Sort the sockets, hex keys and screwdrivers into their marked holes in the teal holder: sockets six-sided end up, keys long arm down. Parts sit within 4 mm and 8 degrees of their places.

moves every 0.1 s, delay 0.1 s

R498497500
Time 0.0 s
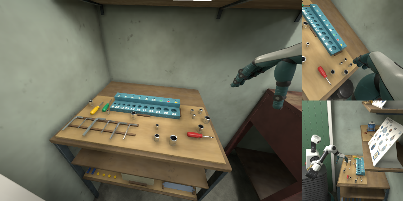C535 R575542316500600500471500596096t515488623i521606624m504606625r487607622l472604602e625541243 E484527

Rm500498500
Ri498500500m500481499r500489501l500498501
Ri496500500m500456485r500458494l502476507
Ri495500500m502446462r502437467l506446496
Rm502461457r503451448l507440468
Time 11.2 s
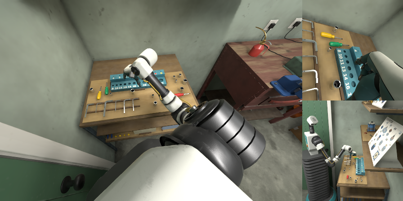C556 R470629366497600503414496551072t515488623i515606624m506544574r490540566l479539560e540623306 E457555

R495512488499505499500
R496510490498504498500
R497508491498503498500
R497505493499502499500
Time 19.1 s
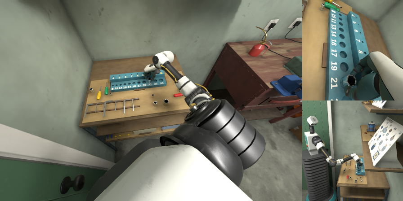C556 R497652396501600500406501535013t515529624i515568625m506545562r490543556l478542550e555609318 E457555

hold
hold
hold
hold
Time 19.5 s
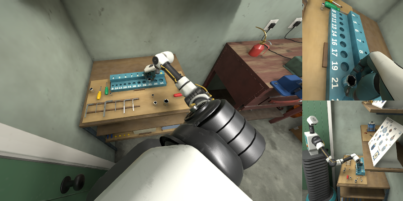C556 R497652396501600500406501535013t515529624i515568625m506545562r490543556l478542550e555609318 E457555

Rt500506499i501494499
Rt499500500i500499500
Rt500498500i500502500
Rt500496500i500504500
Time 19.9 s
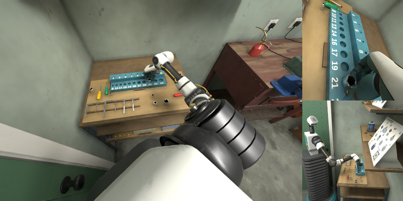C556 R497652396501600500406501535015t515527624i515569625m506545562r490543556l478542550e555609318 E457555

Rt500496500i500504500
Rt500496500i500502500m500500501r500500501l500500501
Rt500497500i500501500m500499505r500498504l500499503
Rm500499506r500499503l501497504
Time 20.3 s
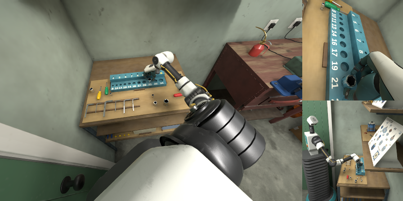C556 R497652396501600500406501535021t514523624i515572625m506545563r490543556l478542551e555609318 E457555

Rm500500506r500498506l500499504
Rt500499500m500500506r500500504l500500502
R500494499m500500502r500500504l500500502
R500487499m500500502r500500502
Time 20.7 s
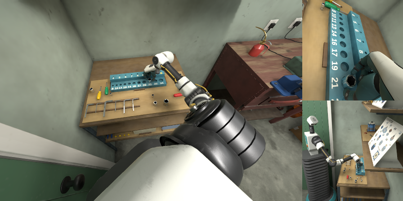C556 R497652396501600500406501535022t514522624i515573625m506544571r490541563l478540555e555609318 E457555

R500480495500502500500m500500502r500500502l500500502
R502478487501505499500t501499500r500500502
R504481476503510497500l501500502
R506486467504514496500m500500501r500499501
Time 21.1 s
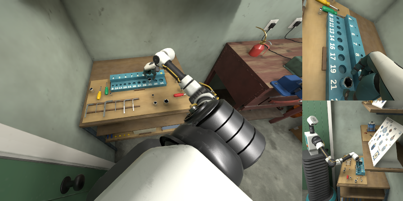C556 R498645393502600502408501540023t515521624i515573625m506544573r490541565l478540558e560607318 E457555

R506490462504516497500
R506493460504517497500l500499501
R505495460503517496500
R504497460503517496500l500500501
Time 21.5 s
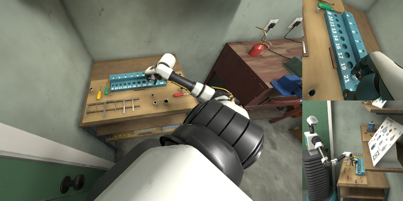C556 R501641378508599507420502560023t515520624i515573625m506544574r490540566l479539559e576603310 E457555

R504499460504517496500
R505501461504517496500
R505502462504517496500
R505504463504517495500
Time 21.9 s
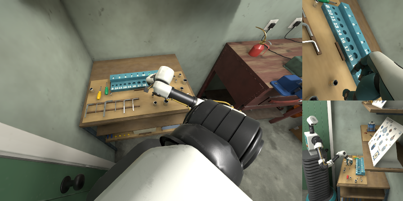C556 R504641362515598510438502578023t515520624i515573625m506544574r490540566l479539560e578610299 E457555

R505508465503516495500
R503512470502514496500
R502515478502509497500
R501516489501505498500
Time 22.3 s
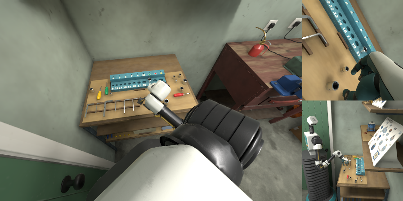C556 R507645348522597511457500590023t515520624i515573625m506544574r490540566l479539560e560630274 E457555

R500512497
R499506500
hold
hold
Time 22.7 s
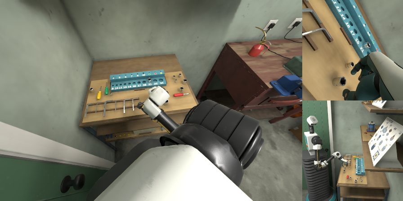C556 R507649347524597511459500591023t515520624i515573625m506544574r490540566l479539560e556632266 E457555

hold
hold
R498499500
R498499501
hold
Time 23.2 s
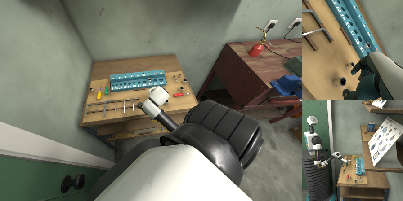C556 R507649347524597511459500591023t515520624i515573625m506544574r490540566l479539560e556633266 E457555

R498499500
hold
hold
R498504499t500502500i500498500
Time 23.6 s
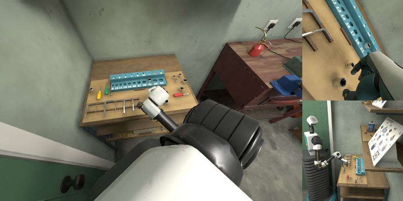C556 R507649347524597511459500591023t515520624i515573625m506544574r490540566l479539560e555633266 E457555

R498509498t500504499i501495499l500500499
R499512498t500502500i500498500l501500500
R499512499t500503500i500496500
R499510500t500498500i500501500
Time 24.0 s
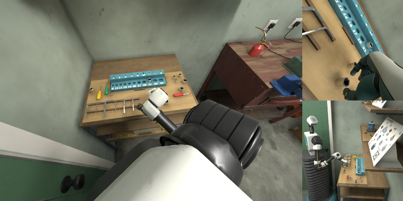C556 R507653347524597511459500591019t515523624i515570625m506544574r490540566l479539559e555633264 E457555

R498508500t500499500
R498504500t500499500
hold
hold
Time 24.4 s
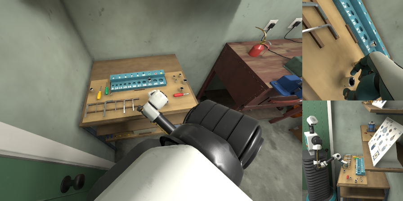C556 R507657347524597511459500591020t515522624i515571625m506544574r490540566l479539560e555633262 E457555

hold
Rt500504500i500497500
hold
Rt500504500i500497500
Rt500503500i500497500
Rt500503500i500497500
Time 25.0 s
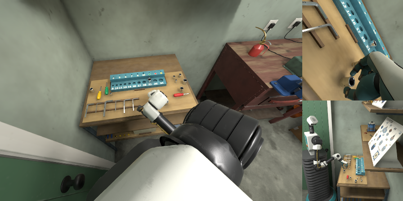C556 R507657347524597511459500591015t515527624i516568625m506544574r490540566l479539560e555633262 E457555

Rt500503500i500497500
Rt500503500i500497500
Rt500503500i500496500
Rt500499500i499500500
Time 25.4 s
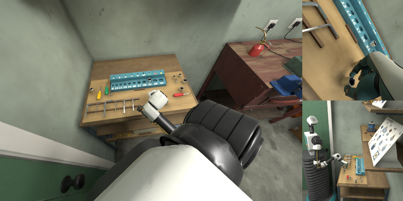C556 R507657347524597511459500591011t515529624i516565625m506544574r490540566l479539560e555633262 E457555

Rt500504499i500496499r500500499l500500499
Rt500508498i501492498m500500497r500500497l500500497
Rt500510498i501491498
R499495500t500510498i501491498m500500497r500500497l501500497
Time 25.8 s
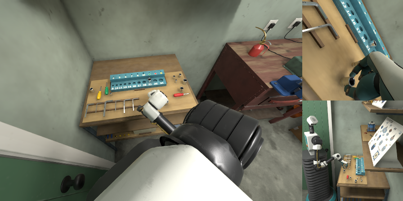C556 R507657347524597511459500591009t515530624i515564625m507544572r490540564l479539558e555633262 E457555

R498487500500499499500m500500497r500500497
R493481505501497499500i502490497m500500497r500500497l500500498
R485479514502493498500m500500497r500500497l500500498
R478481522504488496500
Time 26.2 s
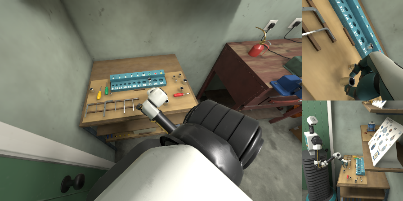C556 R504650350524596513454499589009t515530624i516563625m507544568r490540560l479539555e552634267 E457555

R472483528505485495500t501510497i501491497m500500497r500501497l500501498
R469487530505484495500
R469489531505484495500m500500497l500501498
R469491531506483495500
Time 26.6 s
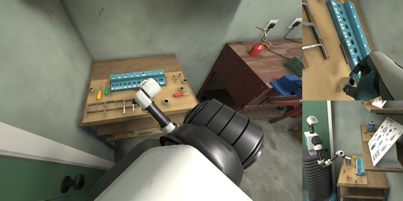C556 R494645360527593524438498578009t515531624i515564625m507544565r491541558l479540553e543635274 E457555

R470492530506483495500m500501498r499501499l500501499
R470494530506483495500
R470495530506483495500
R471497530506484495500r500502499
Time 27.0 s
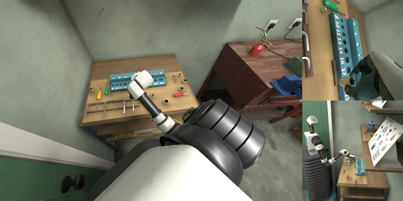C556 R481643374526589538420498560009t515531624i515564625m507545563r490541557l478541551e531633284 E457555

R471500530506484496500
R473504527505485496500
R478508523505487496500
R485510514504491498500
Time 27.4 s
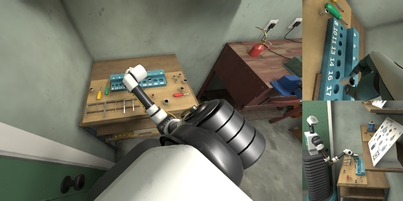C556 R469644387522584550409500541009t515531624i515564625m507545563r490543556l478541551e522630293 E457555

R493511506
R499509500
R501503498500500500500
hold
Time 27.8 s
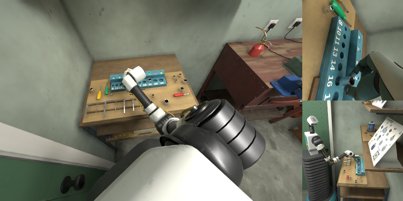C556 R467649390520582554406500535009t515531624i515564625m507545563r490543556l478541551e520629294 E457555

R500498498
hold
R500499498
R500501497
R499502495500500501500
R499502495
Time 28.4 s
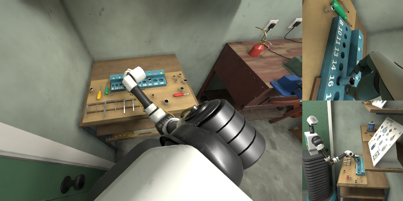C556 R467649390520582553406500535009t515531624i515564625m507545563r490543556l478541551e521629294 E457555

R499501495
R499500495
R499499497497500501500
R500499501491500503500
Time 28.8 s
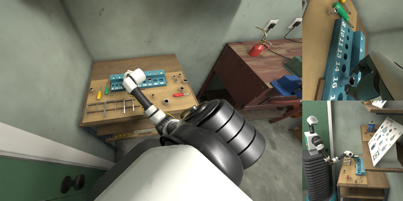C556 R466651388519583553406500535009t515531624i515564625m507545563r490543556l478541551e521630292 E457555

R501498505487500505500
R502499505485500506500
R502499505485500506500
R503500506485500505500
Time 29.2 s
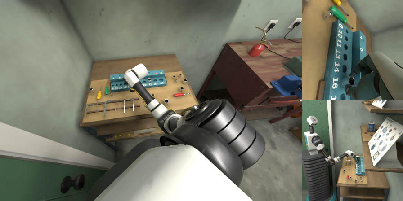C556 R466651389514591539406500535009t515531624i515564625m507545563r490543556l478541551e523627300 E457555

R502501505489500504500
R501502502
R501503499499500501500
hold
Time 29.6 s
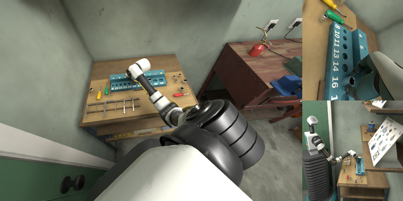C556 R467653391509597524406500535009t515531624i515564625m507545563r490543556l478541551e525623306 E457555

hold
hold
hold
hold
R501497498
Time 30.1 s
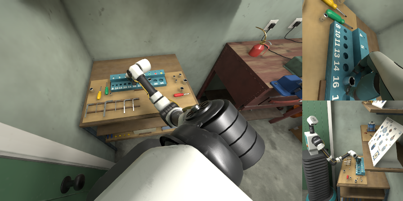C556 R467654391509597524406500535009t515531624i515564625m507545563r490543556l478541551e525623306 E457555

hold
hold
hold
Rt501505499i501495499
Rt500499500i500499500
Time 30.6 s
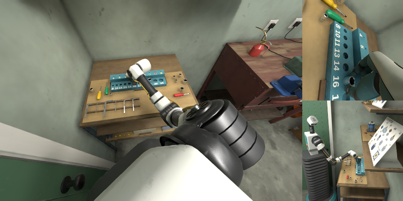C556 R467653391509597524406500535009t515531624i515564625m507545563r490543556l478541551e526623306 E457555

Rt500498500i500502500
Rt500496500i500504500
Ri500504500
Rt500496500m500500501
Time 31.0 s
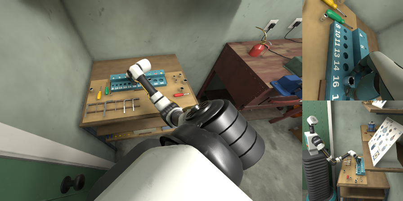C556 R467653391509597524406500535015t515527624i515568625m507545563r490543556l478541551e526623306 E457555

Rm500499505r500499502l500499504
Rm500499506r500498506l500499503
R500494498m500500506r500499504l501497504
R500487498m499500506r500497504l501499504
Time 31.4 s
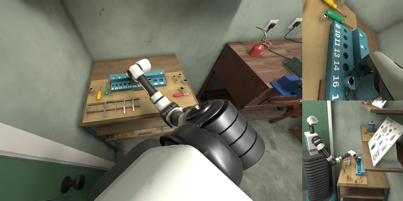C556 R468653391509597524406500535017t515525624i515569625m507544569r490541560l478540555e526623306 E457555

R495483496499498500500m500499504r500498504l501499504
R485484490497494500500m500499503l500501503
R474488483495490501500l500500502
R465493477493487501500m500500501r500501501
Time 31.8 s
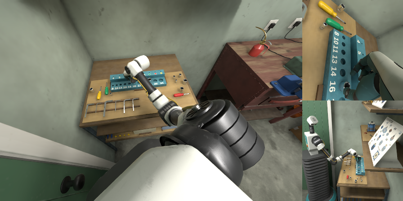C556 R462647387507598521404501528017t515525624i515569625m507543573r490539564l479539559e521622308 E457555

R459496474492484501500r500501501
R457498474492483501500r500501501
R456499473492483501500
R457501473492484501500r500500501
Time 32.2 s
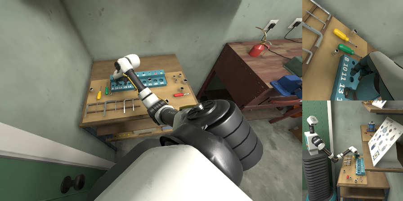C556 R446647377502599512400502507017t515525624i515569625m507543574r490540565l479539560e511620308 E457555

R461501476493485501500
R467501479494487501500
R476503485495491500500
R487507491497495500500
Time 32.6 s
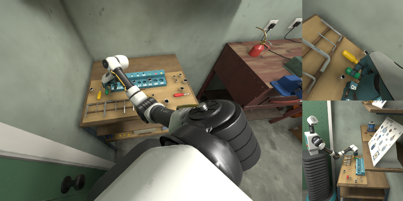C556 R431648368500600502401500486017t515525624i515569625m507543574r490540566l479539560e498614308 E457555

R496507497
hold
hold
R500498498
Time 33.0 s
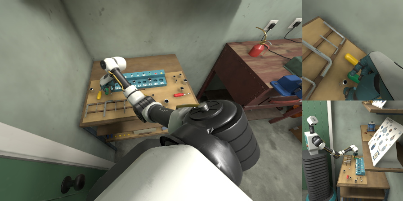C556 R429651367500600500401500483017t515525624i515569625m507543574r490540566l479539560e495612308 E457555

hold
hold
R499503498t500503500i500496500
R499508497t500504499i500496499r500500499
R499511497t500503500i500497500r499500500
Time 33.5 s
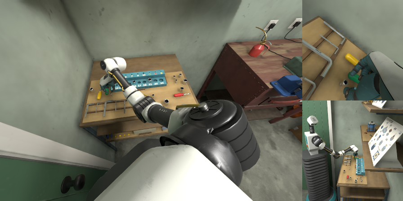C556 R429652366500600500401500484015t515526624i515567625m507543574r490540566l479539560e495612308 E457555

R499511498t500503499i500497499r500500499
R500509499t500500501i500500501r500500501
R500507499t500502500i500497500r500501500
R500503499t500498500i500501500
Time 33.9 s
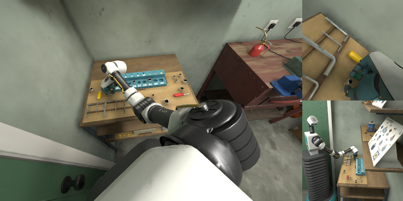C556 R429657366500600500401500484011t515528624i515565625m507543574r490540566l479539560e495613307 E457555

Rt500499500
hold
Rr500499500
Rt500504500i500497500
hold
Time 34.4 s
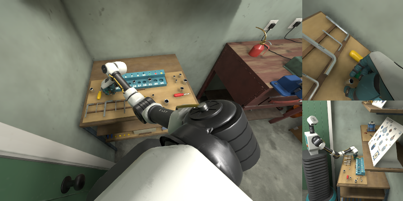C556 R429658366500600500401500484012t515528624i516566625m507544574r490540566l479539560e495613307 E457555

Rt500504500i500497500
Rt500504500i500497500
Ri500497500
Rt500503500i500496500
